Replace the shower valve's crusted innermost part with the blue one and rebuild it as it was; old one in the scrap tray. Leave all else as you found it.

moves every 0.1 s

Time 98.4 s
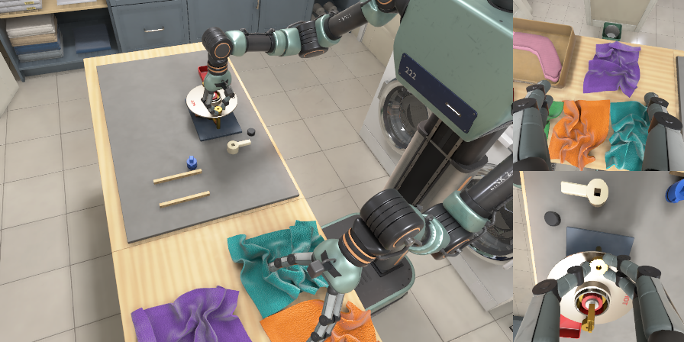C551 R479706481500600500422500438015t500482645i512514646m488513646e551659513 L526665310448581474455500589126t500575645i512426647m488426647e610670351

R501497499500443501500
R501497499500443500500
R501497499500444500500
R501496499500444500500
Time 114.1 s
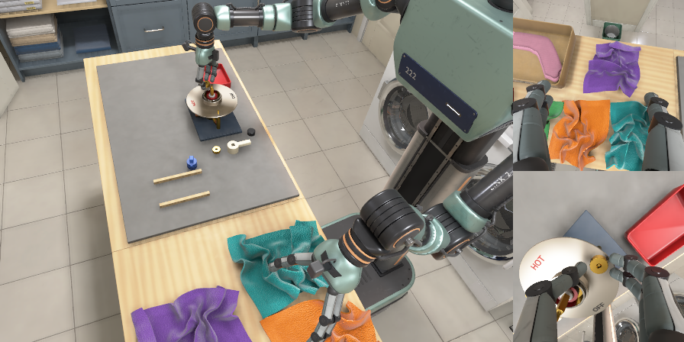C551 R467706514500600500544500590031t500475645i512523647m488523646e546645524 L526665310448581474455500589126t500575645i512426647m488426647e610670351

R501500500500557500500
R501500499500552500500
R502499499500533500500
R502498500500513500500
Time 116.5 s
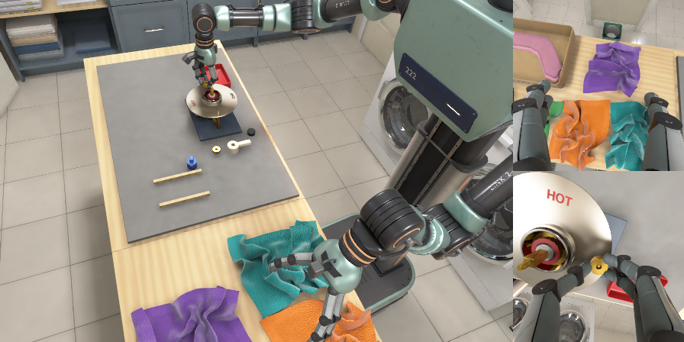C551 R466707514500600500426500567015t500482645i512514646m488514646e546646524 L526665310448581474455500589126t500575645i512426647m488426647e610670351

R501498500500443500500t500515494i500489496m500489496
R501498499500443500500
R501497499500443500500
R501497499500444500500
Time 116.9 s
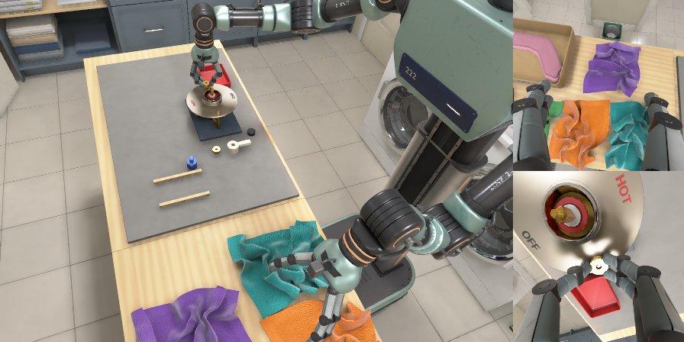C551 R466707514500600500400500503015t500482645i512514646m488514646e546646524 L526665310448581474455500589126t500575645i512426647m488426647e610670351

R501497499500443500500
R501497499500443500500
R501497499500442500500
R501497499500443500500
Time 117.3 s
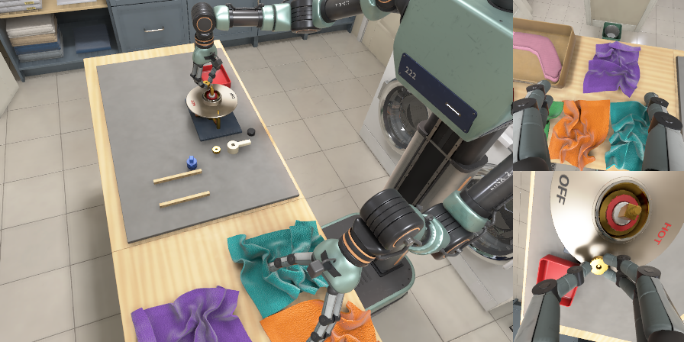C551 R466707514500600500436500423015t500482645i512514646m488514646e546646524 L526665310448581474455500589126t500575645i512426647m488426647e610670351

R501497499500444500500
R501497499500443500500
R502497499500444500500
R502497499500443500500
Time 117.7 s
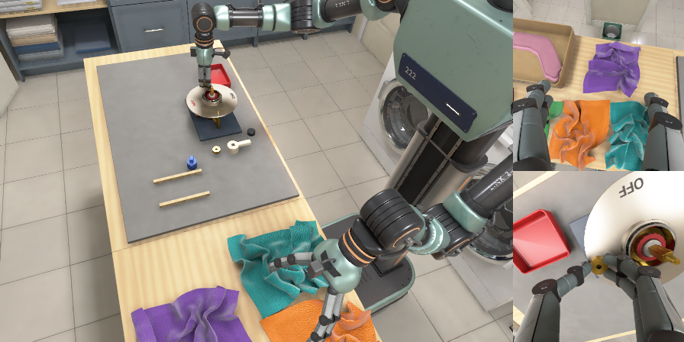C551 R466707514500600500512500401015t500482645i512514646m488514646e546645524 L526665310448581474455500589126t500575645i512426647m488426647e610670351

R502497499500443500500
R502497499500444500500
R502497499500442500500
R502497499500444500500
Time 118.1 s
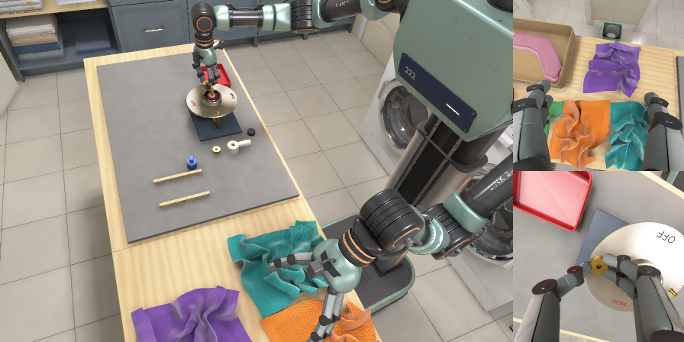C551 R466707514500600500580500440015t500482645i512514646m488514646e546645524 L526665310448582474455500589126t500575645i512426647m488426647e610670351

R502497499500444500500
R502497499500447500500
R502497499500465500500
hold
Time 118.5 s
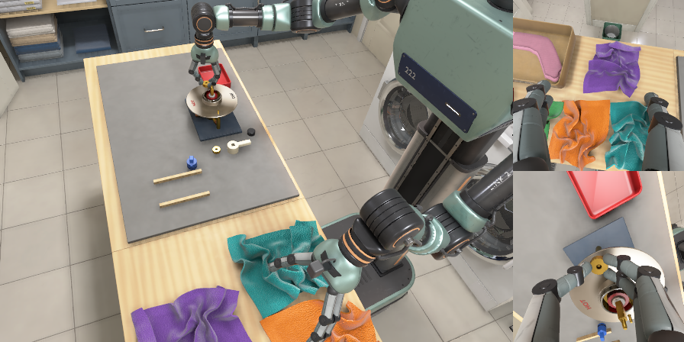C551 R466706514500600500600500496015t500482645i512514646m488514646e546645524 L526665310448582474455500589126t500575645i512426647m488426647e610670351

hold
hold
R502498499500501501500t500508497i500495498m500494498
R502500500500504501500t500499500i500499500m500499500
R502500500500513500500t500498500i500501500m500502500
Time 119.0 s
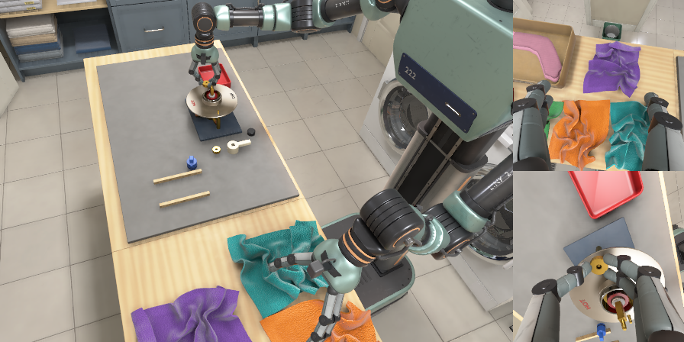C551 R466707514499600500600501494016t500482645i512515646m488514647e546645524 L526665310448581474455500589126t500575645i512426647m488426647e610670351

R502499500500524500500t500497500i500503500m500503500
R501499499500538500500t500497500i500504500m500504500
R501498500500549500500t500495500i500508500m500507500
R501497500500555500500
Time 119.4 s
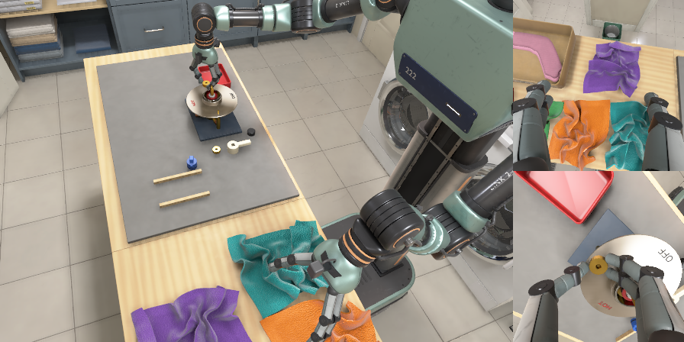C551 R466707514500600500585500447024t500477645i512519647m488518647e546646524 L526666310448582474455500589126t500575645i512426647m488426647e610670351

R502497500500556500500t500498500m500505500
R502498499500557500500i500502500
R502498500500557500500t500501500
R501499500500557501500
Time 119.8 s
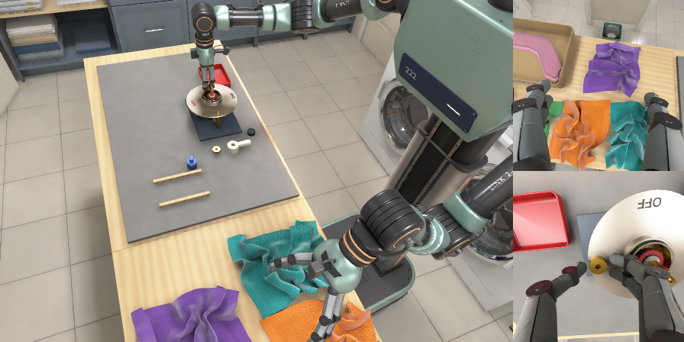C551 R466706514500600500531500405031t500475645i512523647m488523647e546645524 L526665310448581474455500589126t500575645i512426647m488426647e610670351

R501499500500556501500
R502499499500556500500
R502498499500557500500
R502498500500556500500
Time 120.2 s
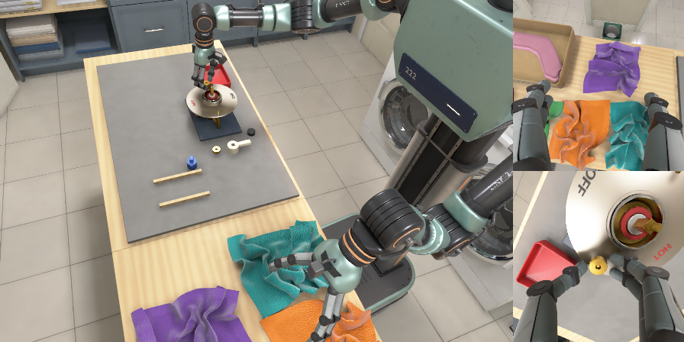C551 R466706514500600500444500417030t500476645i512523647m488523647e546646524 L526665310448581474455500589126t500575645i512426647m488426647e610670351

R501498500500556500500
R501498500500556501500
R501499499500557501500
R502499500500556500500
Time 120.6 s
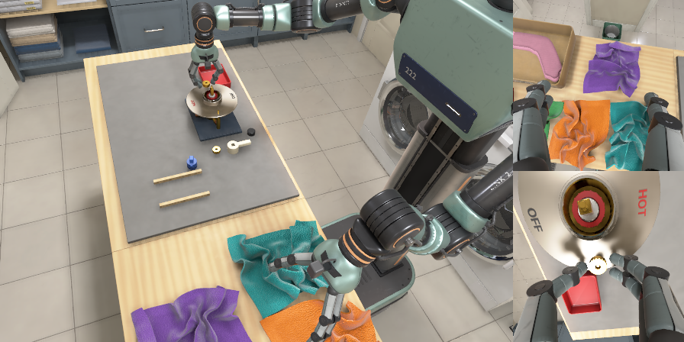C551 R466706514500600501402500483030t500476645i512523647m488523647e546645524 L526665310448582474455500589126t500575645i512426647m488426647e610670351

R502498500499556500500
R502498500500557501500
R502499500500556500500
R501499499500556500500
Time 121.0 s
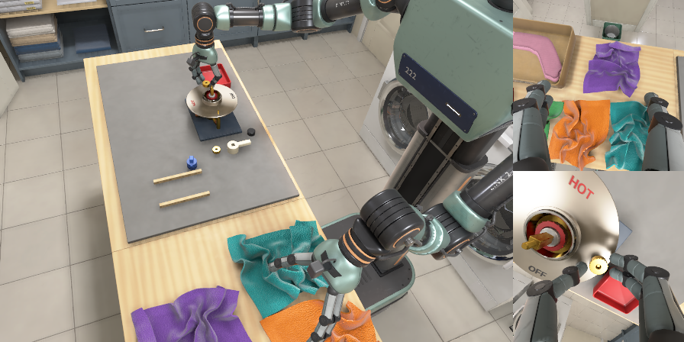C551 R466706514500600500419500559030t500476645i512523647m488523647e546645524 L526665310448581474455500589126t500575645i512426647m488426647e610670351

R501498499500556500500
R502498499500557501500
R502498500500557501500
R502499500500555500500
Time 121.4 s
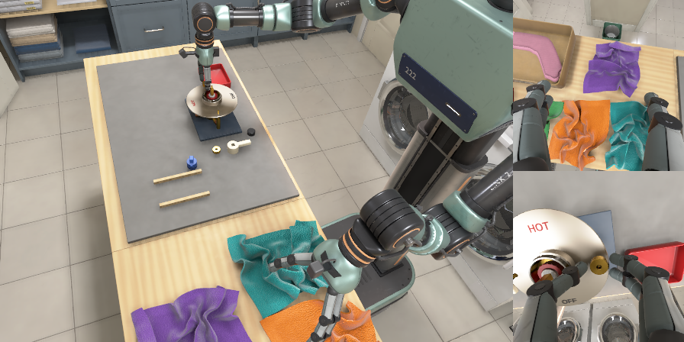C551 R466706514500600500486500599030t500476645i512523647m488523647e546645524 L526666310448582474455500589126t500575645i512426647m488426647e610670351

R501499500500556500500
R501499499500556500500
R501499499500556500500
R502500500500556500500
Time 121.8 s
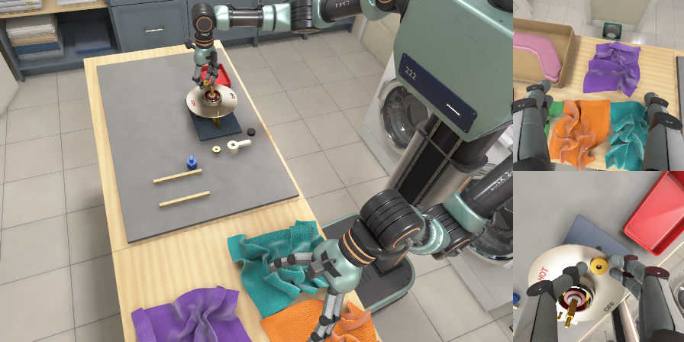C551 R466707514500600500554500584030t500476645i512523647m488523647e546646524 L526665310448581474455500589126t500575645i512426647m488426647e610670351

R502500500500552501500
R502499500500534501500
R501498500500513500500
hold
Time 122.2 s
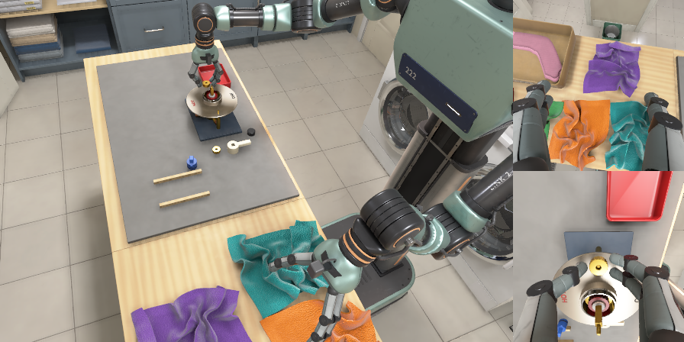C551 R466707514500600500592500539030t500476645i512523647m488523647e546646524 L526665310448581474455500589126t500575645i512426647m488426647e610670351

R502499499500500500500
R502499499
hold
Rt500504500i500496500m500496500
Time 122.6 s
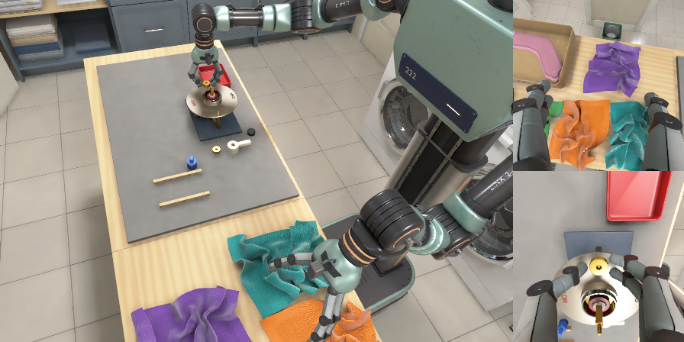C551 R466707514500600500592500539030t500476645i512523647m488523647e546646524 L526665310448581474455500589126t500575645i512426647m488426647e610670351

Rt500505500i500495500m500495500
R501498500500499500500t500505500i500495500m500495500
Rt500505500i500495500m500495500
R502499500500498500500t500500499i500495500m500495500
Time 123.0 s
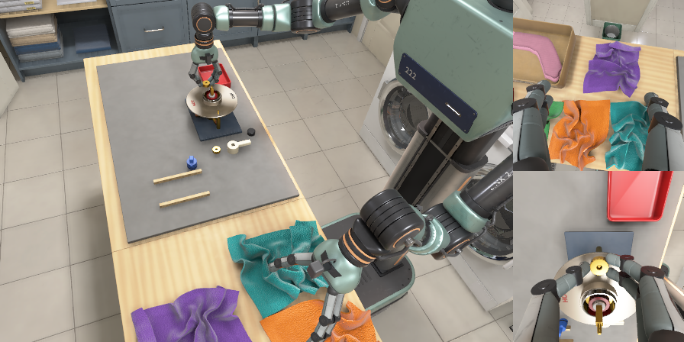C551 R466707514500600500591500540020t500481646i512518647m488517647e546646524 L526666310448582474455500589126t500575645i512426647m488426647e610670351

R502499500500497500500t500499500i500495500m500495500
R502499500500495500500i500500499m500495500
R502498500500489500500t500507498i500497498m500497498
R501498499500481500500t500514495i500492497m500494497
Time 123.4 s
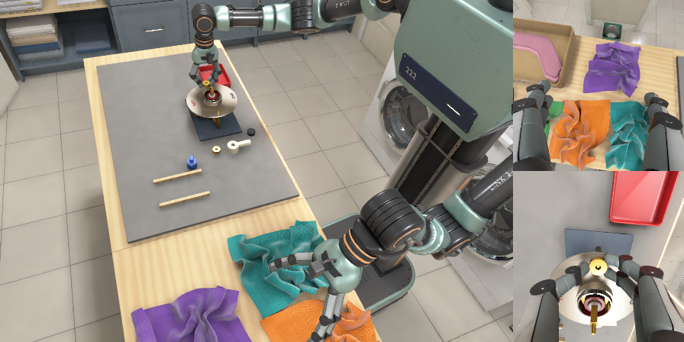C551 R466707514500600500586500551018t500480645i512516646m488514646e546646524 L526665310448581474455500589126t500575645i512426647m488426647e610670351

R501498500500466501500
R501498500500452501500t500512496m500494498
R502498500500446500500t500510497
R502498500500444500500t500512496i500492497m500492497
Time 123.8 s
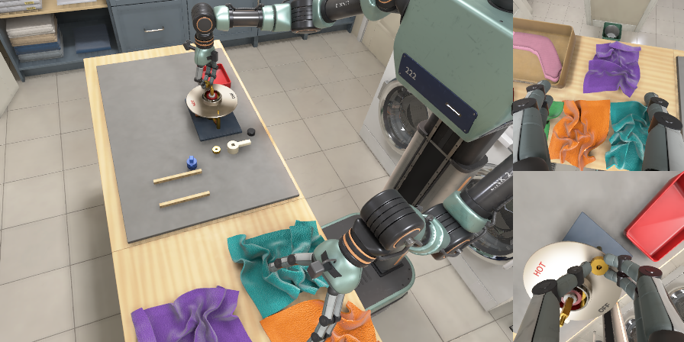C551 R466707514500600500536500593015t500482645i512515646m488514646e546646524 L526665310448581474455500589126t500575645i512426647m488426647e610670351

R501498500500444500500
R501498500500443500500t500512495i500491497m500491497
R501497500500443500500t500513495
R501497500500444501500t500515494i500490496m500490496
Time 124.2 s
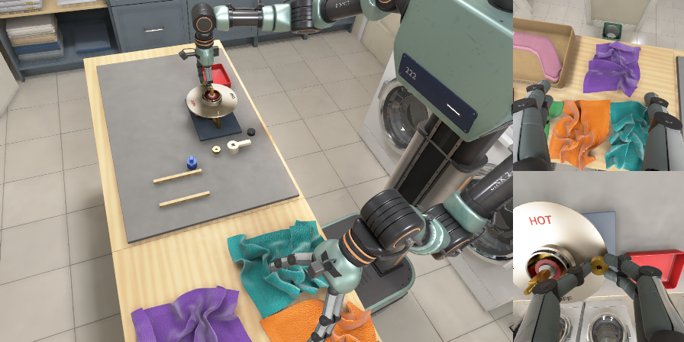C551 R466707514501600500466500594015t500482645i512515646m488514646e546646524 L526665310448581474455500589126t500575645i512426647m488426647e610670351

R501497500500444501500
R501497500500443501500m500490496
R501497500500443500500
R501497500500443500500
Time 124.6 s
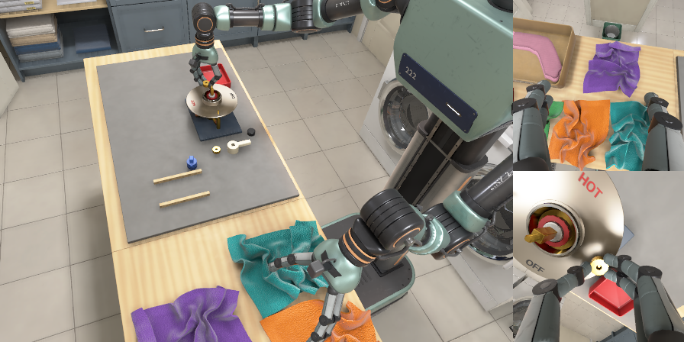C551 R467707514500600500405500532015t500483645i512515646m488514646e546645524 L526665310448581474455500589126t500575645i512426647m488426647e610670351

R500497500500443500500
R501496500500443501500
R501496499500443501500
R501496499500444500500
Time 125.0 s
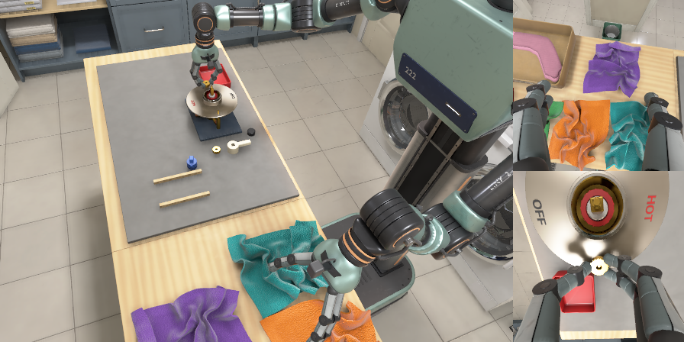C551 R467707515500600500411500454015t500483645i512515646m488514646e546645524 L526665310448582474455500589126t500575645i512426647m488426647e610670351

R501496499500444500500
R501496499500443500500
R501496499500443501500
R501496499500443501500
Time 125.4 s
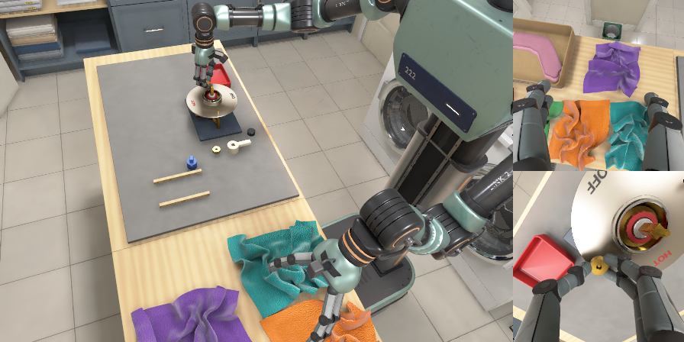C551 R466707515500600500471500404015t500483645i512515646m488514646e546645524 L526665310448582474455500589126t500575645i512426647m488426647e610670351

R501496499500443500500
R501496499500443500500
R501496499500443500500
R502495499500443501500
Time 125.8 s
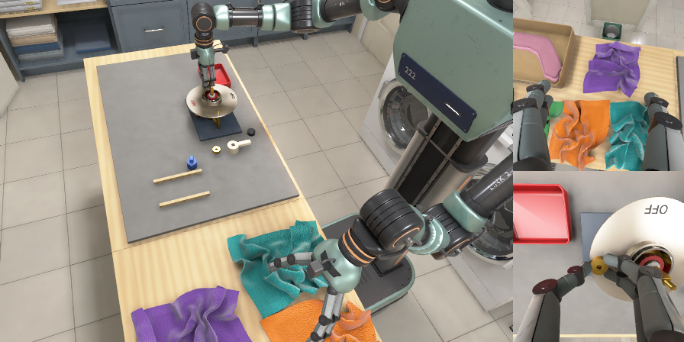C551 R466707515500600500550500413015t500483645i512515646m488514646e546645524 L526665310448582474455500589126t500575645i512426647m488426647e610670351

R502495499500443501500
R502496499500443500500
R502495499501443500500
R502495499501447500500
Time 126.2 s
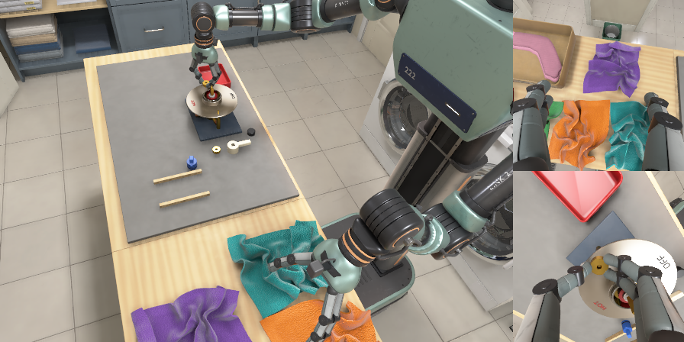C551 R466706514500600500597500476015t500483645i512515646m488514646e546645524 L525666310448582474455500589126t500575645i512426647m488426647e610670351

R502496499500465501500
R502496500500486500500
hold
R502496500500500500500
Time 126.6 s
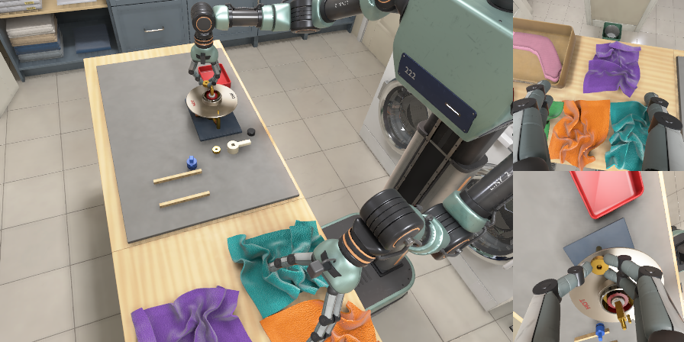C551 R466706514500600500600500496015t500483645i512515646m488514646e546645524 L526665310448582474455500589126t500575645i512426647m488426647e610670351

hold
hold
R503497500500501500500t500511496i500492498m500492497
R502499499500504500500t500504499i500497499m500497499
R502499499500513500500t500499500i500501500m500501500
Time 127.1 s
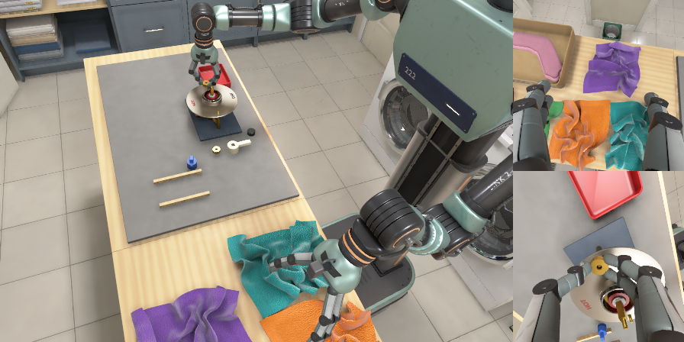C551 R466707514500600500600500494015t500483645i512515646m488515646e546645524 L526665310448582474455500589126t500575645i512426647m488426647e610670351

R502498500500524501500t500498500i500502500m500502500
R502498500500538500500t500497500i500504500m500503500
R502498499500549500500t500496500i500504500m500504500
R502498499500555500500t500495500i500506500m500507500
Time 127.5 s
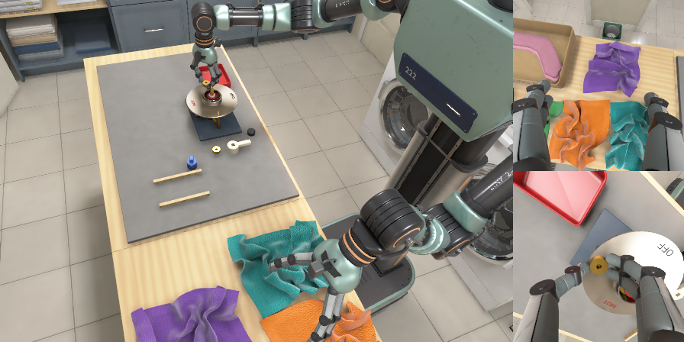C551 R466706514500600500579500439024t500478646i512519646m488519647e546645524 L526666310448582474455500589126t500575645i512426647m488426647e610670351

R502498500500557500500i500504500m500505500
R502498500500556500500t500498500i500503500
R501498500500557500500
R501498499500556500500
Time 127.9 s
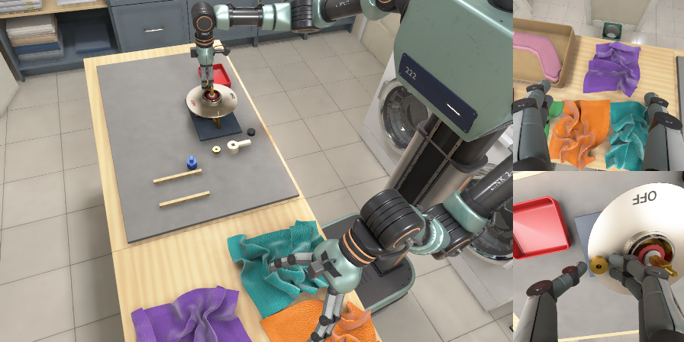C551 R466706514500600500522500402030t500475646i512523646m488523647e546645524 L526665310448581474455500589126t500575645i512426647m488426647e610670351

R502498499500557500500
R502499499500557501500
R502499500500556501500
R501498500500557500500
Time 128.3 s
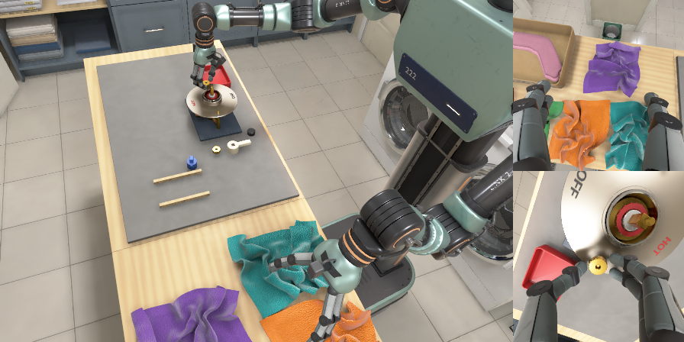C551 R466706514500600500437500423031t500475646i512523646m488523647e546645524 L526665310448581474455500589126t500575645i512426647m488426647e610670351

R501498500500557500500
R501498500500556500500
R502499500500556500500
R502498500500556500500
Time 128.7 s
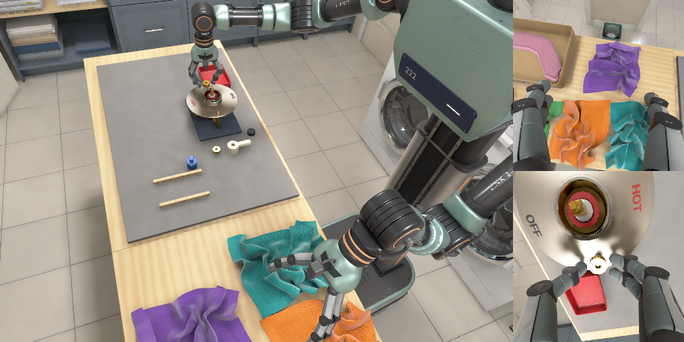C551 R466706514500600500400500492031t500475646i512523646m488523647e545645524 L526666310448582474455500589126t500575645i512426647m488426647e610670351

R502498499500557501500
R502498499500557501500
R502499500500557500500
R501499500500556500500
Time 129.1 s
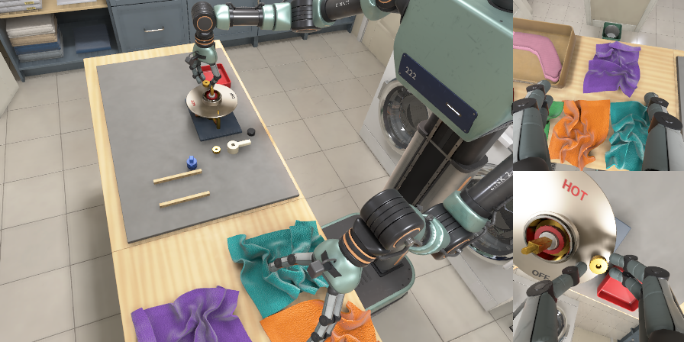C551 R466706514500600500425500567031t500475646i512523646m488523647e546645524 L526665310448581474455500589126t500575645i512426647m488426647e610670351

R501499499500557500500
R501498499500556501500
R502498500500556501500
R502499500500556500500
